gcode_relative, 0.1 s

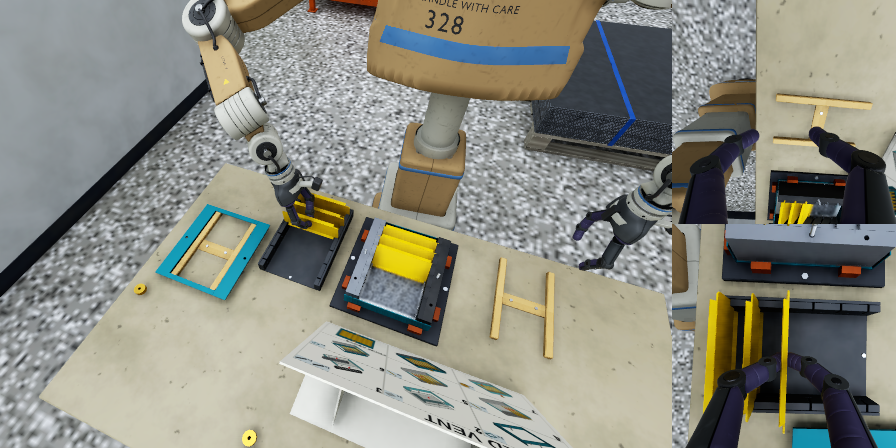R 356 -282 68, 5 34 -94, 99 -13 0, 0, tips 0 -4 145, 0 7 146. L 342 308 143, 0 -9 -100, 100 1 0, 55, tips 0 36 146, 0 -36 147. Base. Camera 798 -99 740, -55 -14 -82, -24 97 -1

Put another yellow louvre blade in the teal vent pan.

T1 G91 G1 X1.2 Y4.4 Z16.7 A-0.3 B-0.9 C0.0 S0.0
